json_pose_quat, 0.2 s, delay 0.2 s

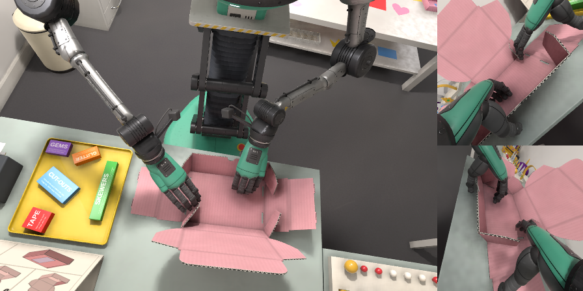R 456 -136 778, 0 0 -100, 63 78 0, 96, tips 15 -36 106, 21 130 107, 4 130 108, -13 130 104, -31 125 83. L 416 50 776, 3 1 -100, -97 23 -3, 62, tips 15 -8 124, 21 -86 125, 4 -85 125, -13 -86 122, -28 -88 109. Base. Camera 680 -75 1524, -43 7 -90, -6 99 10
{"right": {"position": [0.456, -0.136, 0.778], "rotation": [0.001, 0.335, 0.942, -0.002], "gripper": 0.096, "thumb": [0.015, -0.036, 0.106], "index": [0.021, 0.130, 0.107], "middle": [0.004, 0.130, 0.108], "ring": [-0.013, 0.130, 0.104], "little": [-0.031, 0.125, 0.083]}, "left": {"position": [0.416, 0.050, 0.776], "rotation": [0.015, -0.622, 0.783, -0.007], "gripper": 0.062, "thumb": [0.015, -0.008, 0.124], "index": [0.021, -0.086, 0.125], "middle": [0.004, -0.085, 0.125], "ring": [-0.013, -0.086, 0.122], "little": [-0.028, -0.088, 0.109]}, "base": [0.000, 0.000, 0.000]}

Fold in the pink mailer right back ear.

{"right": {"position": [0.458, -0.111, 0.774], "rotation": [0.003, 0.392, 0.920, -0.002], "index": [0.021, 0.130, 0.106], "ring": [-0.012, 0.131, 0.104]}, "left": {"position": [0.414, 0.050, 0.769], "rotation": [0.006, -0.622, 0.783, 0.003], "gripper": 0.063, "index": [0.021, -0.085, 0.125], "middle": [0.004, -0.087, 0.127]}}
